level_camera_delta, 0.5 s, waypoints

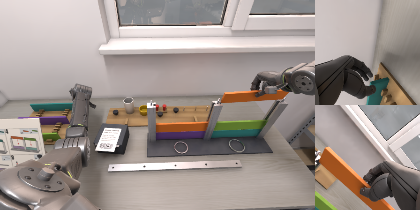R 353 328 438, 7 97 25, -8 -24 97, 4, tips 13 30 104, 21 46 105, 4 46 106, -8 36 47, -18 35 43. L -448 539 630, -70 71 -3, 4 0 -100, 17, tips 12 -24 104, 20 -54 105, 5 -54 105, -8 -34 56, -18 -33 50. Base. Head 32 41. Camera 604, 0 66 75, 100 0 0

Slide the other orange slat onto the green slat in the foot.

R497507496497500500496t503519492i497490496m500490495r500500500l500500500 L500500500500500500499t500500500r500500500l500500500 B500500500
